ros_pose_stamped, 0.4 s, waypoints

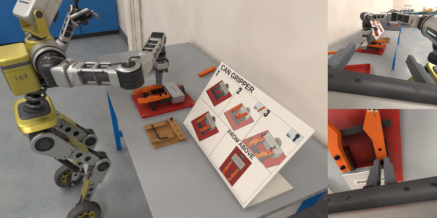R 479 -246 82, 0 0 -100, 13 99 0, 9. L 316 222 273, 8 -99 -7, -96 -6 -26, 110. Base. Camera -14 -1098 657, 42 68 -60, 85 -52 0
right_pose: {position: {x: 0.4788, y: -0.2457, z: 0.0821}, orientation: {x: 0.068, y: 0.998, z: -0.002, w: 0.001}}
right_gripper: {position: 0.0085}
left_pose: {position: {x: 0.3161, y: 0.2219, z: 0.2731}, orientation: {x: 0.469, y: -0.561, z: 0.557, w: 0.393}}
left_gripper: {position: 0.1100}
base: {forward: 0.0000, left: 0.0000, turn_left: 0.000}

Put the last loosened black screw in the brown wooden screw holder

right_pose: {position: {x: 0.4787, y: -0.2457, z: 0.0874}, orientation: {x: -0.253, y: 0.968, z: -0.001, w: 0.001}}
right_gripper: {position: 0.0066}
base: {forward: -0.0001, left: 0.0000, turn_left: 0.000}
